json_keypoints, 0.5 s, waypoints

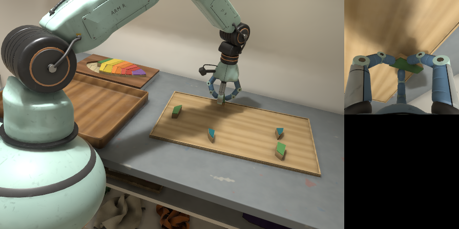R 524 -307 53, 0 0 -100, 100 9 0, 29, tips 0 -23 132, 19 10 133, -20 11 133. Base. Camera -535 -459 600, 82 26 -51, 35 -93 10
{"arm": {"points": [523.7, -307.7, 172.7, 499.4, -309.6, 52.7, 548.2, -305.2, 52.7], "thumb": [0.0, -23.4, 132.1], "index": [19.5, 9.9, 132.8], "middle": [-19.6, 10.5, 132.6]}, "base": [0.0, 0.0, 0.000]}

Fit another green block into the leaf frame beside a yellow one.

{"arm": {"points": [530.9, -182.3, 226.0, 513.8, -183.9, 106.0, 547.7, -179.8, 106.0], "thumb": [0.0, -22.0, 130.9], "index": [14.5, 9.9, 129.8], "middle": [-14.7, 8.6, 129.8]}}
